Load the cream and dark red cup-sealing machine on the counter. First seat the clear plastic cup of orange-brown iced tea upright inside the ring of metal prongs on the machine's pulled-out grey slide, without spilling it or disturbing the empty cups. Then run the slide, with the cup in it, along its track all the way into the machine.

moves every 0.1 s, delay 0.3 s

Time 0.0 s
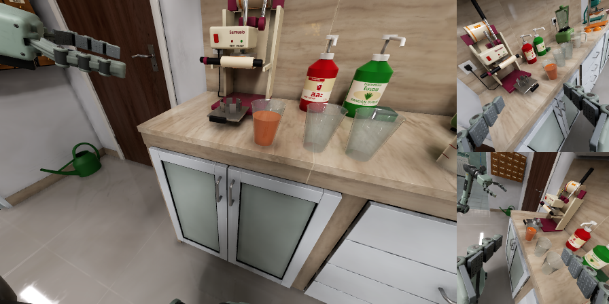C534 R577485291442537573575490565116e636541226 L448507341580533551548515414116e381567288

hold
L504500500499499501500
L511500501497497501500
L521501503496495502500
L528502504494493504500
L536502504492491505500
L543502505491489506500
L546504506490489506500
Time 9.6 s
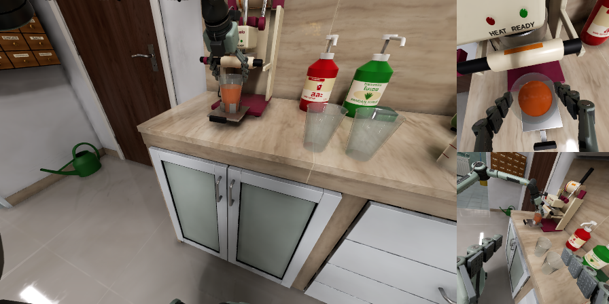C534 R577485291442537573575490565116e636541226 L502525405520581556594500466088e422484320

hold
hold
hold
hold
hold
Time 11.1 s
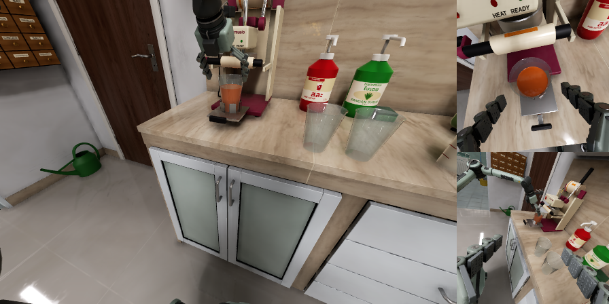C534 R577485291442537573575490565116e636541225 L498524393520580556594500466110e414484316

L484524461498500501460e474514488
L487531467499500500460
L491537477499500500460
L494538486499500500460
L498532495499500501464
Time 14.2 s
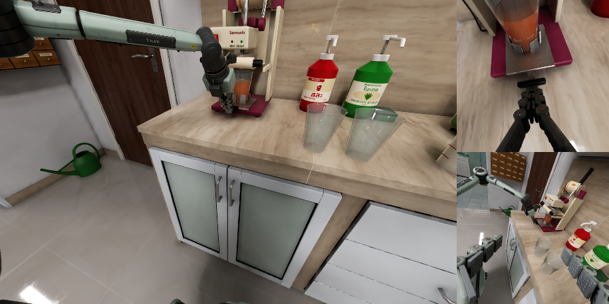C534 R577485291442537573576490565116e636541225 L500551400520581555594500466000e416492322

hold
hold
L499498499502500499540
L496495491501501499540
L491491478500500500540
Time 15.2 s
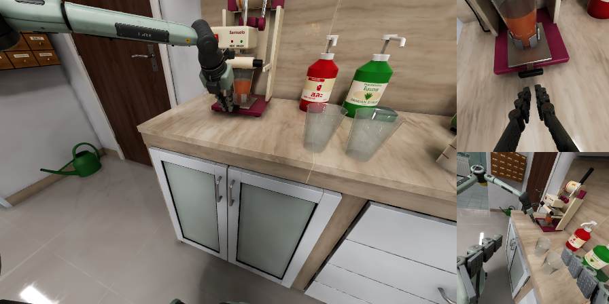C534 R577485291442537573575490565116e636541225 L498547394520581556594500466017e411490319

L492483481499500500540
L495489487499500500540
L497494493499500500540
L499498498500500500529
hold
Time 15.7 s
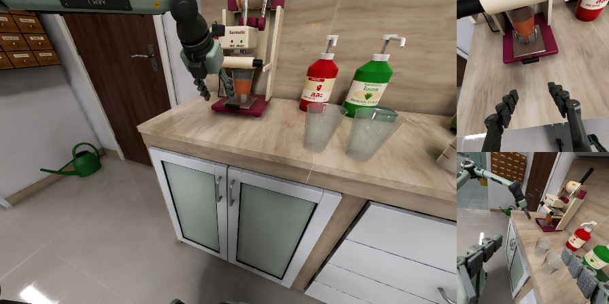C534 R577485291442537573575490565116e636541225 L492533378520580556594500466073e401488310

hold
hold
hold
hold
hold
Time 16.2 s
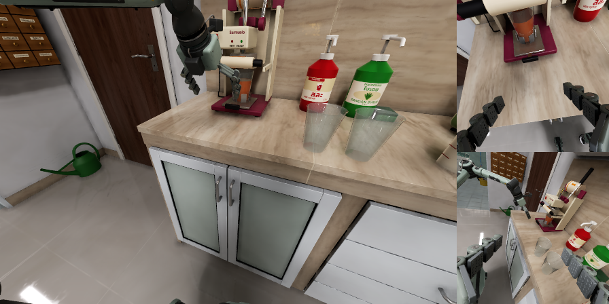C534 R577485291442537573575490565116e636541225 L491532376521581556594500466116e400488309

hold
hold
hold
hold
hold
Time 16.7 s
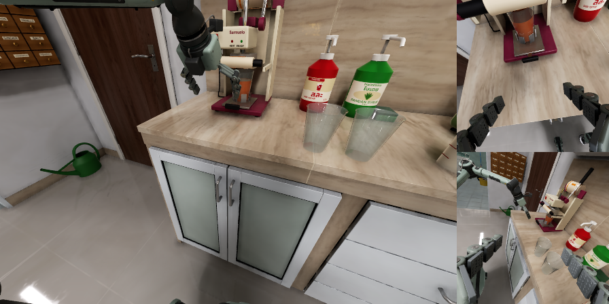C534 R577485291442537573575490565116e636541225 L491532376520581555594500466116e400488309

hold
hold
hold
hold
hold
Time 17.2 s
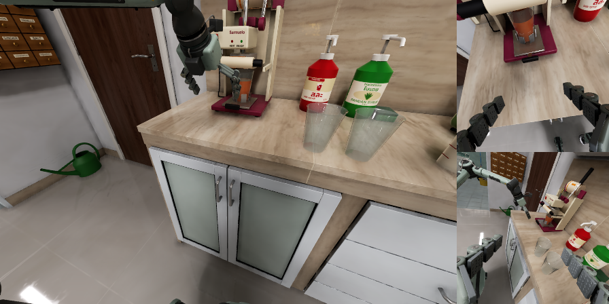C534 R577485291442537573575490565116e636541225 L491532376520581555594500466116e400488309

done
